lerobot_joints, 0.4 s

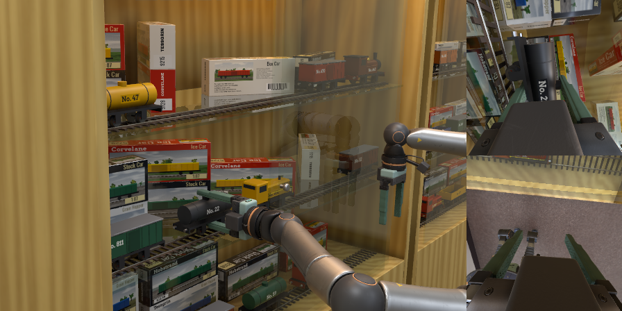R joints 131 34 -117 77 -58 97 -144, 484 -232 1090, 0 0 -100, 0 -100 0, 80. L joints 116 59 -107 96 -162 36 -6, 675 328 1207, 100 1 1, -1 0 100, 54. Torso joints 287. Camera -251 1358 1647, 62 -76 -23, -77 -63 2
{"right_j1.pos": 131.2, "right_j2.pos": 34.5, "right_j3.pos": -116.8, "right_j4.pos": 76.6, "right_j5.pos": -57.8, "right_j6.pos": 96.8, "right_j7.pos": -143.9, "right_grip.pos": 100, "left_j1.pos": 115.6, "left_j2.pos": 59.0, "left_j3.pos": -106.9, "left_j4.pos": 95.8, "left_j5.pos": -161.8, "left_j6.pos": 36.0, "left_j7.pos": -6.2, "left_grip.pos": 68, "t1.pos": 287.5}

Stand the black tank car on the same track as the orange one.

{"right_j1.pos": 131.2, "right_j2.pos": 34.5, "right_j3.pos": -116.8, "right_j4.pos": 76.7, "right_j5.pos": -57.8, "right_j6.pos": 96.8, "right_j7.pos": -143.9, "right_grip.pos": 100, "left_j1.pos": 123.4, "left_j2.pos": 65.6, "left_j3.pos": -107.2, "left_j4.pos": 103.3, "left_j5.pos": -151.8, "left_j6.pos": 38.5, "left_j7.pos": -15.4, "left_grip.pos": 56, "t1.pos": 287.5}
